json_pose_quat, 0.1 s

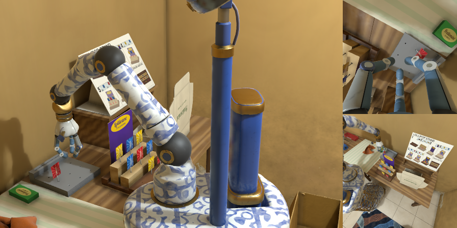R 460 -293 168, -5 -2 -100, 83 -55 -3, 26, tips 0 -21 146, 18 10 147, -17 10 146. Base. Camera 152 1219 1038, -5 -90 -43, -100 6 0
{"arm": {"position": [0.460, -0.293, 0.168], "rotation": [0.003, -0.881, -0.473, 0.024], "gripper": 0.026, "thumb": [0.000, -0.021, 0.146], "index": [0.018, 0.010, 0.147], "middle": [-0.017, 0.010, 0.146]}, "base": [0.000, 0.000, 0.000]}

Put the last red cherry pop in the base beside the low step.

{"arm": {"position": [0.505, -0.308, 0.154], "rotation": [0.003, -0.883, -0.469, 0.025], "index": [0.018, 0.011, 0.147], "middle": [-0.018, 0.010, 0.146]}}
